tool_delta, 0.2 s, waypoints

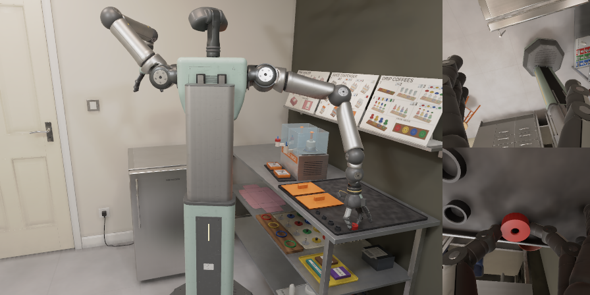R 603 702 1241, 7 99 -11, 85 0 52, 32, tips 0 -27 145, 23 88 140, 0 23 146, -23 87 140. L -418 164 1808, 0 100 0, 100 0 -5, 126, tips 0 76 145, 23 -74 147, 0 -74 147, -23 -74 147. Base. Camera 728, 0 27 96, 100 -1 0

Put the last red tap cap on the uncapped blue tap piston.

R497500480500500500486t500511497i500493504m500484495r500493504 L500500500500500500500 B500500500
